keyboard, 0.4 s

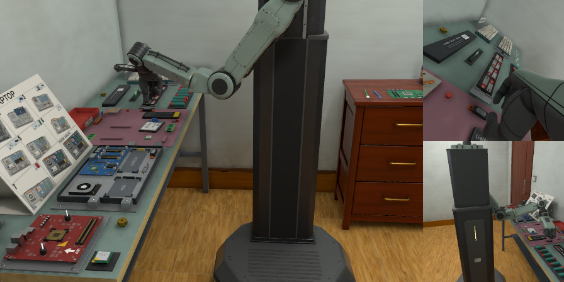R -277 575 1677, 0 100 1, 18 -1 98, 10, tips 22 36 129, 24 77 131, 8 52 89, -13 48 80. Base. Camera 618, -1 41 91, 100 4 0

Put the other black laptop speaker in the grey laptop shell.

> a11 f22 w2 x1
